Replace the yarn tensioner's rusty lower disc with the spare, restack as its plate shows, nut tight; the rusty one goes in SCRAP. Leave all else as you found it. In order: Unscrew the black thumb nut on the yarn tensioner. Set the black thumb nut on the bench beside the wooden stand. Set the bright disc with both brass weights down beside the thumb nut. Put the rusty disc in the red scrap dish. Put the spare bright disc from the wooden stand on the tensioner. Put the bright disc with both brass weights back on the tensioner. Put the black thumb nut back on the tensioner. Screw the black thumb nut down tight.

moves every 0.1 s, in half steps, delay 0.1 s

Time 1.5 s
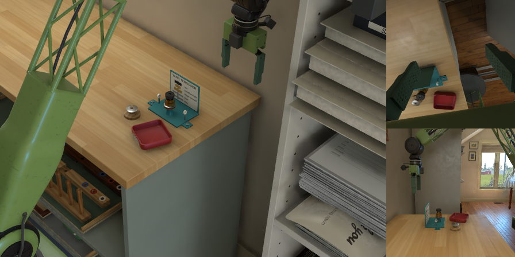C539 R539744613500600500571500430104e468619546

hold
R494502492
R484502479500500500492
R472504460500504500500
R462506442500508500484
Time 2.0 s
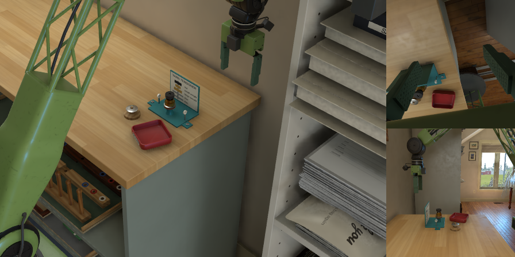C539 R537744610500600500571500429096e466618544

R453506428500514500500
R445508420500520500481
R446508421500522500500
R452506429499520501491
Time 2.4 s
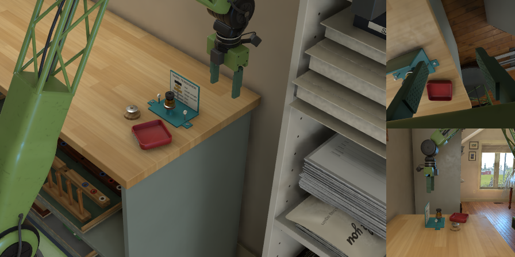C539 R526746594500600500562500421070e459612535

R462506445499516501500
R473504459500512500500
R484502476500508500500
hold
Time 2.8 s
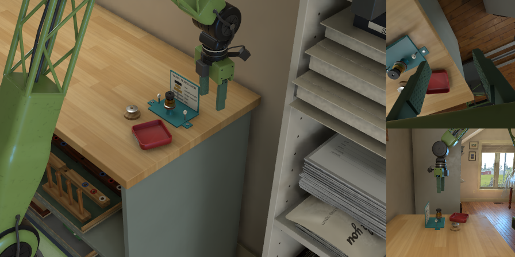C539 R518747583500600501553500415065e453607527

hold
hold
R500500500
B500500506
B500500521
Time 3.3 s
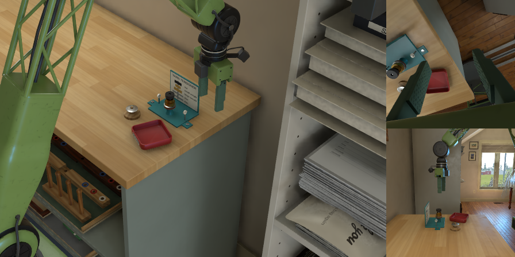C539 R518747583500600500552500415065e452607527

B500500539
B500500552
B500500557
B500500554
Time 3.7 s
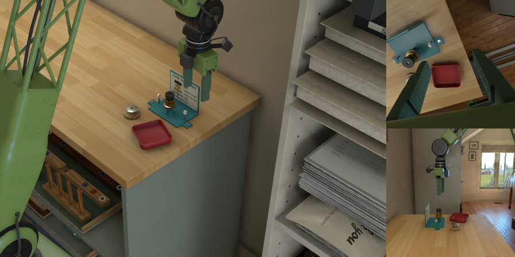C539 R506747595500600500560500420065e446607533

B500500543
B500500525
hold
hold
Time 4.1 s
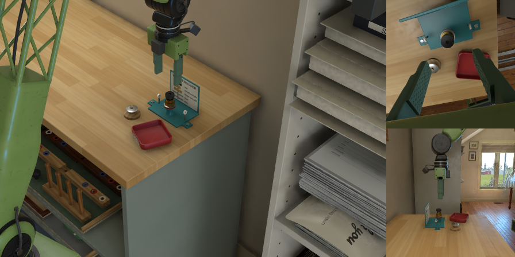C539 R489747609500600500570500429065e438607540

hold
hold
hold
R501514501500500500493
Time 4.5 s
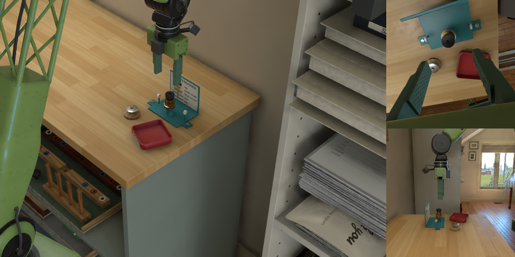C539 R489747609500600500570500429065e438607540

R504530504500500500479
R506548508
R506558508500500500486
R506560508
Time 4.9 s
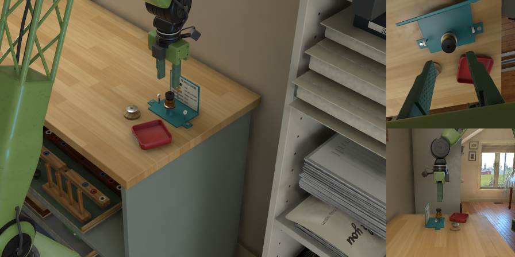C539 R490753610500600500570500429044e441609543

R506552506
R503538503
R501528501
hold
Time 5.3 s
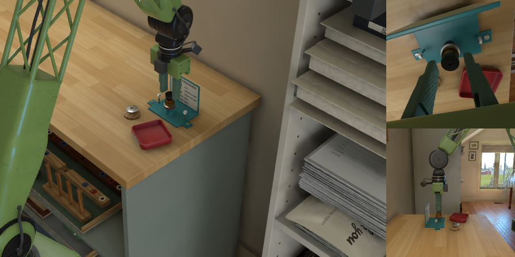C539 R491765611500600500570500429039e446613551

R500504500
hold
R500500500500500500478
hold
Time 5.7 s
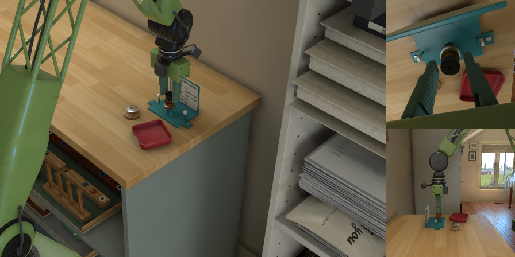C539 R491766611500600500570500429039e447614552

hold
hold
hold
hold
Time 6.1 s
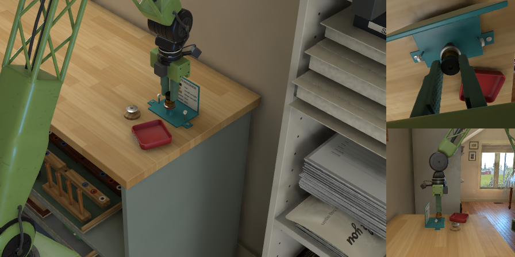C539 R491766611500600500570500429025e447614552

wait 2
R500500500500464500500
R500500500500430500500
R501500499500418500500
R501500499500418500500
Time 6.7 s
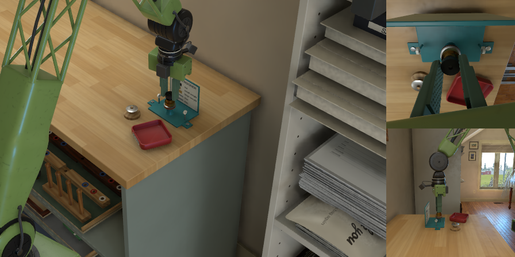C539 R491766611500600500590500456025e447614552

R500500500500418500500
R500500500500418500500
R500500500500418500500
R501500499500418500500
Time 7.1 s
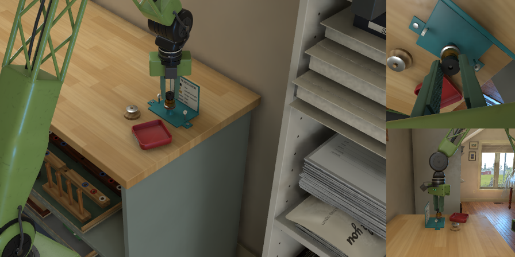C539 R491766611500600500599500517025e447614552

R501500499500418500500
R501500499500418500500
R500500500499418499500
R500500500499418499500
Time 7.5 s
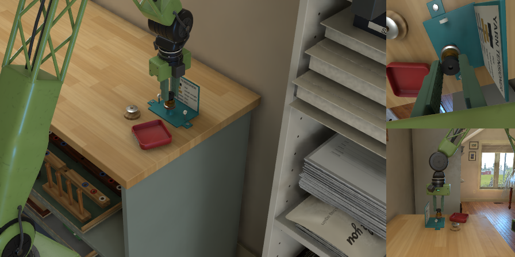C539 R491766611500600500570500571025e447614552

R500500500500418500500
R501500499500418500500
R501500499500418500500
R501500499500420500500
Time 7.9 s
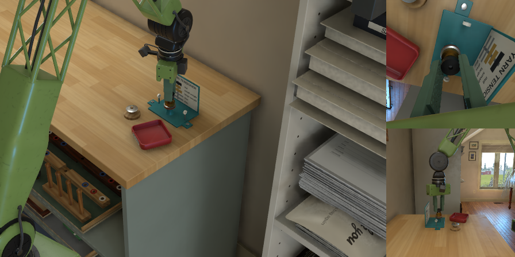C539 R491766611500600500515500599025e447614552

R500500500500420500500
R500500500500418500500
R501500499500418500500
R501500499500424500500
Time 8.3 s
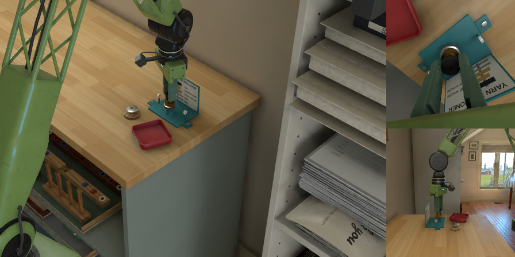C539 R491766611500600501455499589025e447614552

R501500499499452499500
hold
R500500500500498500500
hold
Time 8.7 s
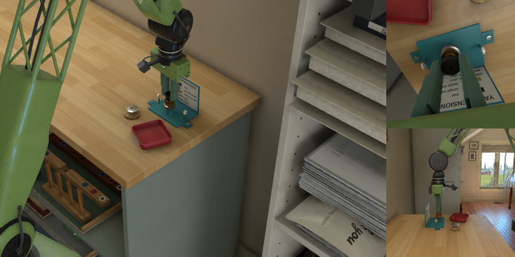C539 R491766611500600500431500572025e447614552

hold
R501500499500504500510
R501500499500514500508
R500500500500542500500
R499500501500568500500
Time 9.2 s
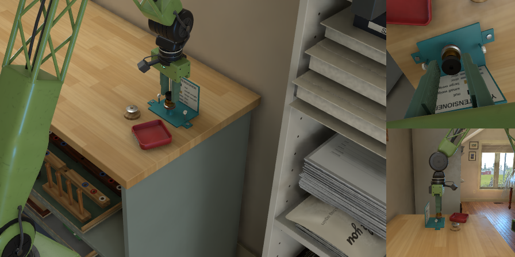C539 R491766611500600500435500576035e447614552

R500500500500580500500
R500500500500582500500
R500500500499582501500
R500500500499582501500
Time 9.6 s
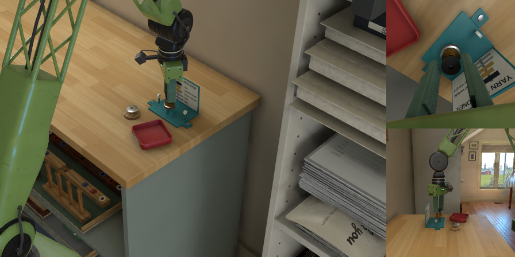C539 R491766611500600501485499599033e447614552

R500500500499582499500
R499500499499580499500
R500500500500580500500
R500500500500582500500
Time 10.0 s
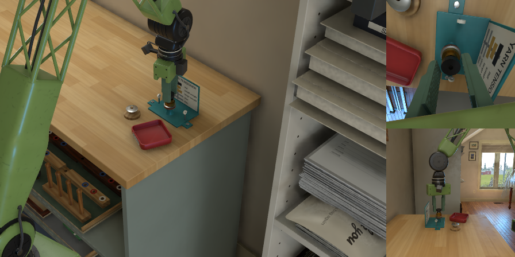C539 R491766611500600500546500589033e447614552

R500500500500582500500
R500500500500582500500
R500500500500582500500
R500500500500582500500
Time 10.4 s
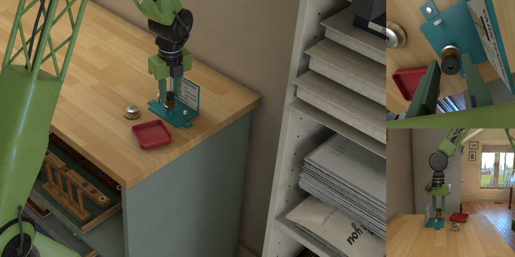C539 R491766611500600500589500546033e447614552

R500500500500582500500
R500500500500582500500
R500500500500582500500
R500500500500582500500
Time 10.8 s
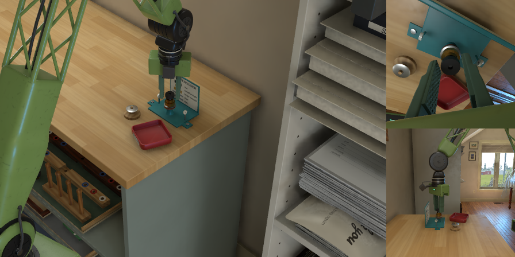C539 R491766611500600500599500485033e447614552

R500500500500582500500
R500500500500580500500
R500500500500580500500
R500500500500582500500
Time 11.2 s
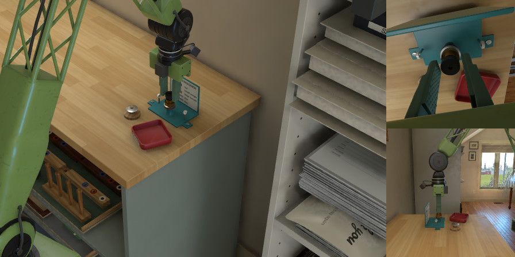C539 R491766611500600500571500430033e447614552

R500500500500582500500
R500500500500582500500
R500500500500582500500
R500500500500582500500
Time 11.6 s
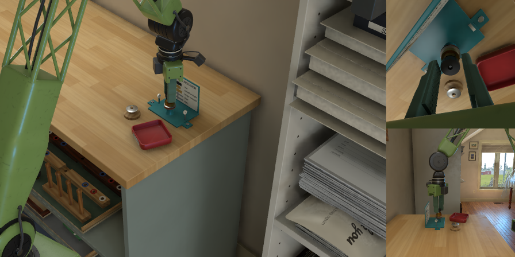C539 R491766611500600500517500401033e447614552

R500500500500582500500
R500500500500582500500
R500500500500582500500
R500500500500580500500
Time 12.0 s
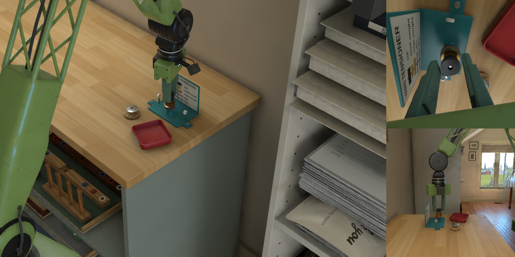C539 R491766611500600500456500410033e447614552

R500500500500580500500
R500500500500582500500
R500500500500582500500
R500500500500582500500
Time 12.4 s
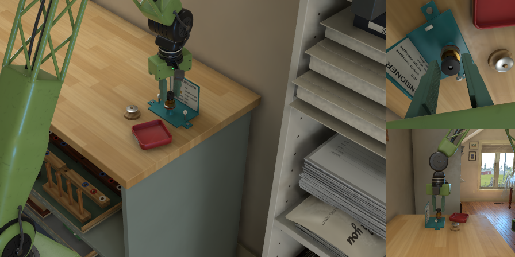C539 R491766611500600500412500453033e447614552

R500500500500582500500
R500500500500582500500
R500500500500582500500
R500500500500566500484
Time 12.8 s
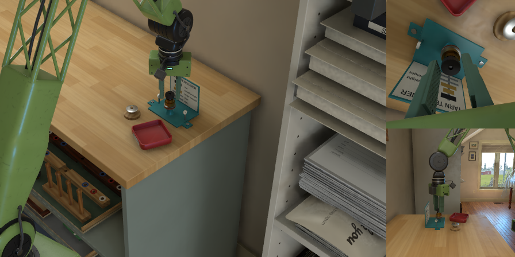C539 R491766611500600500401500513033e447614552

R500500500500536500500
R500500500500496500500
R500500500500454500500
R500500500500428500500
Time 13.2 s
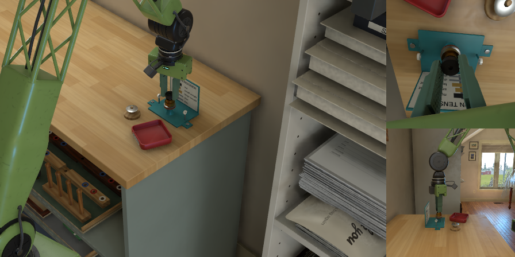C539 R491766611500600500408500540024e447614552

R500500500500420500500
R500500500500420500490
R500500500500420500500
R500500500500420500500
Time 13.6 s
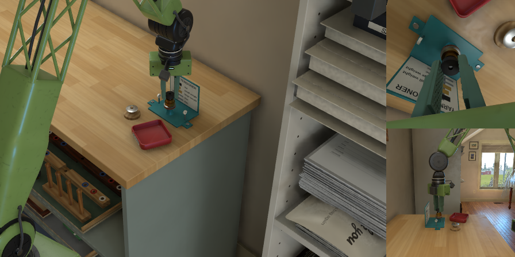C539 R491766611500600500401500483023e447614552

R500500500500420500500
R500500500500420500500
R500500500500420500500
R500500500500420500500
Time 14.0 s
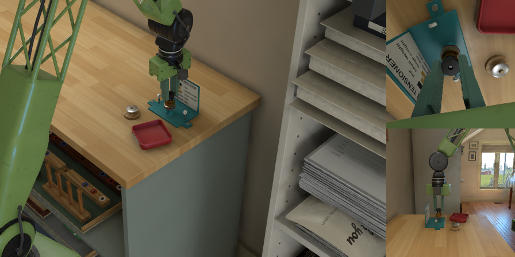C539 R491766611500600500429500430023e447614552

R500500500500420500500
R500500500500422500500
R500500500500422500500
R500500500500420500500
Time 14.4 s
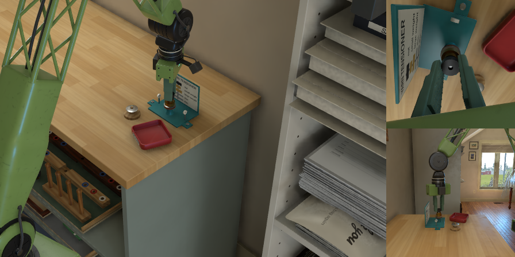C539 R491766611500600500481500402023e447614552

R500500500500420500500
R500500500500420500500
R500500500500420500500
R500500500500420500500
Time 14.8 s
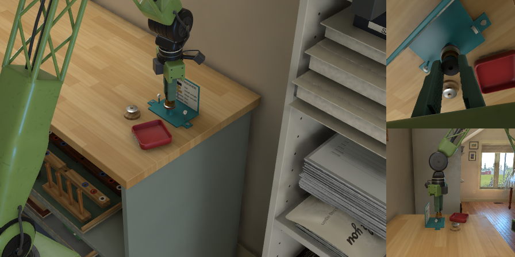C539 R491766611500600500541500409023e447614552

R500500500500420500500
R500500500500422500500
R500500500500422500500
R500500500500420500500
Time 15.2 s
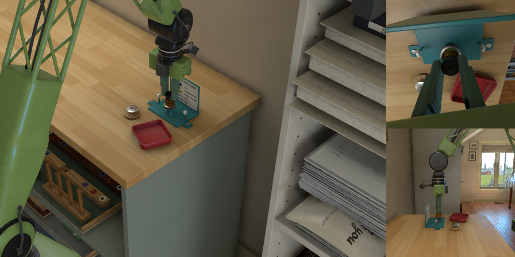C539 R491766611500600500586500448023e447614552

R500500500500420500500
R500500500500420500500
R500500500500420500500
R500500500500420500500
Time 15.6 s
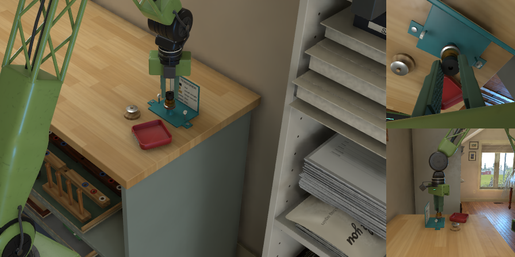C539 R491766612500600500600500506023e447614552

R500500500500420500500
R500500500500422500500
R501500499500422500500
R501500499500420500500
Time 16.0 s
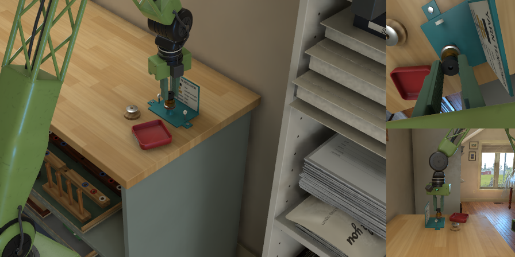C539 R491766612500600500578500562023e447614552

R500500500500420500500
R500500500500420500500
R500500500500420500500
R501500499500420500500
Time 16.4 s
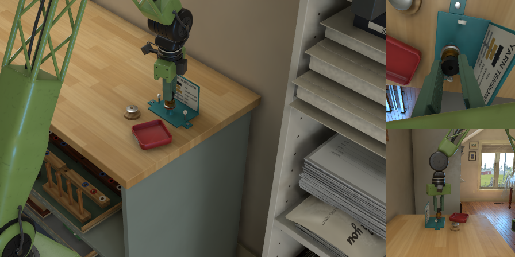C539 R491766611500600500529500596023e447614552

R501500499500420500500
R500500500500422500500
R500500500500422500500
R500500500500420500500
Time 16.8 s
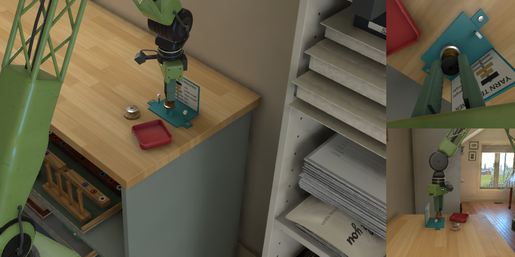C539 R491766611500600500469500595023e447614552

R500500500500438500500
R500500500500470500500
hold
hold
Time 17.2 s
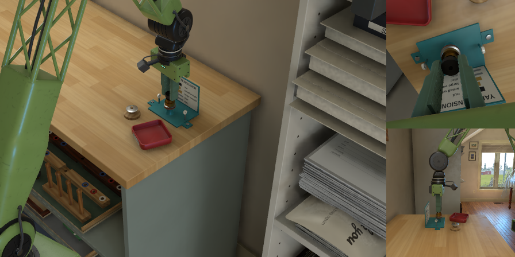C539 R491766611500600500432500573023e447614552

R500500500500506500510
R500500500500514500500
R500500500500540500500
R500500500500568500500
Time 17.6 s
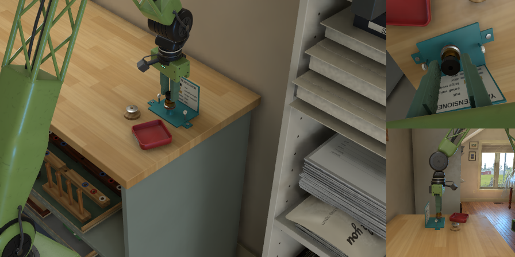C539 R491766611500600500436500576033e447614552

R500500500500580500500
R500500500500582500500
R500500500500582500500
R500500500500580500500
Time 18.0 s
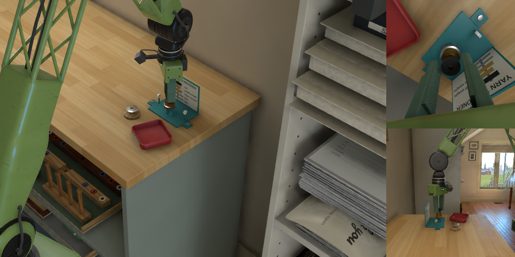C539 R491766611500600500486500599033e447614552

R500500500500580500500
R500500500500582500500
R500500500500582500500
R500500500499582501500
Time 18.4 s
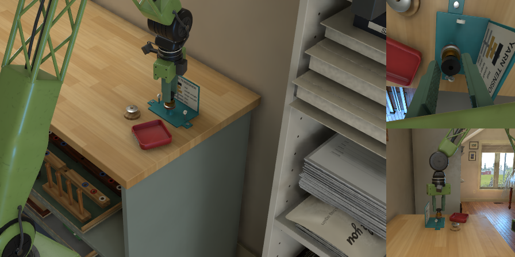C539 R491766611500600500546500589033e447614552

R500500500499582501500
R500500500500582500500
R500500500501582499500
R500500500500580500500
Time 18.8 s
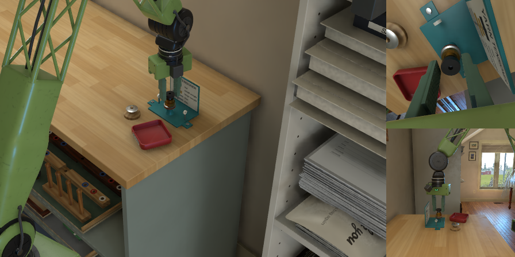C539 R491766611500600500590500545033e447614552

R500500500500580500500
R500500500500582500500
R500500500500582500500
R500500500500582500500
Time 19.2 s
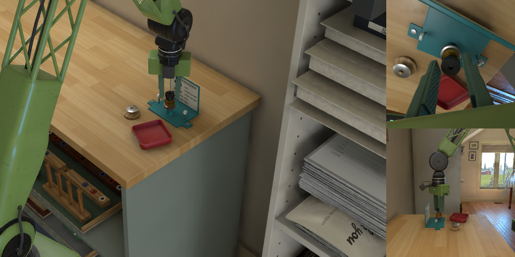C539 R491766611500600500599500484033e447614552

R500500500500582500500
R500500500500582500500
R500500500500580500500
R500500500500580500500
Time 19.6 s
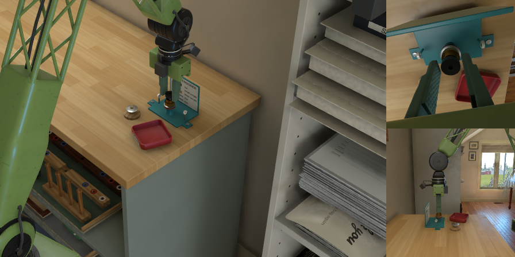C539 R491766611500600500571500429033e447614552

R500500500500582500500
R500500500500582500500
R500500500500582500500
R500500500500582500500
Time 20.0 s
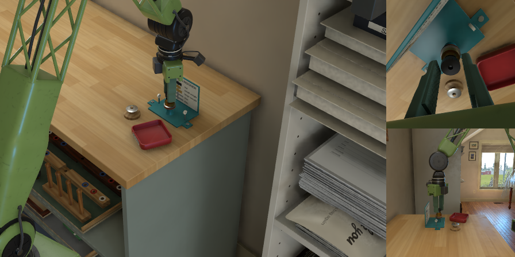C539 R491766611500600500517500401033e447614552

R500500500500582500500
R500500500500580500500
R500500500500580500500
R500500500500582500500
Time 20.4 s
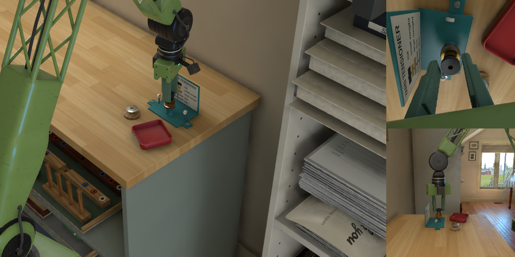C539 R491766611500600500456500410033e447614552

R500500500500582500500
R500500500500582500500
R500500500500582500500
R500500500500582500500
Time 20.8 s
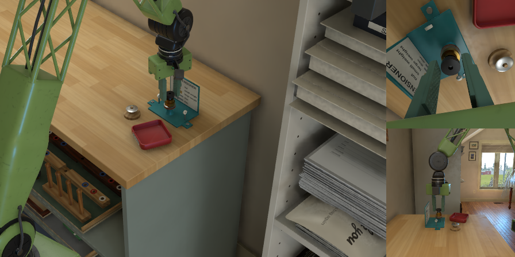C539 R491766611500600500412500453033e447614552

R500500500500580500500
R500500500500580500500
R500500500500582500500
R500500500500566500484
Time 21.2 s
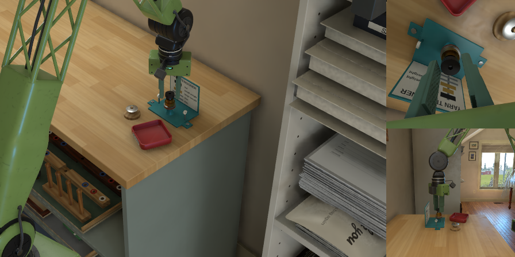C539 R491766611500600500401500513033e447614552

R500500500500536500500
R500500500500496500500
R500500500500454500500
R500500500500428500500
